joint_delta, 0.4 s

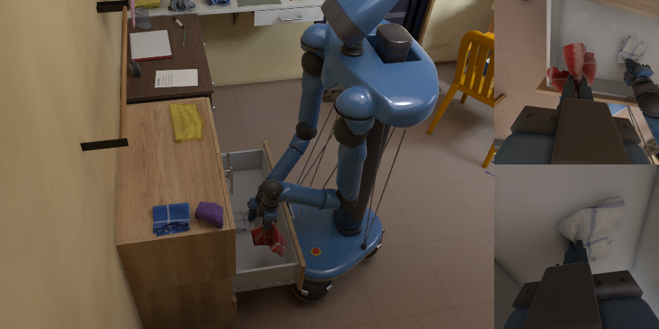R joints -38 -6 65 -18 -44 -41, 363 -59 334, 36 0 -93, 93 1 36, 3. L joints -2 -13 127 0 -111 2, 352 205 612, 6 0 -100, 0 -100 0, 12. Torso joints 436. Base. Camera 643 1333 2124, -13 -70 -71, -98 17 1

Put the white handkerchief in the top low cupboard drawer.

R509495529559440451542 L500500500500500500494 B500500500
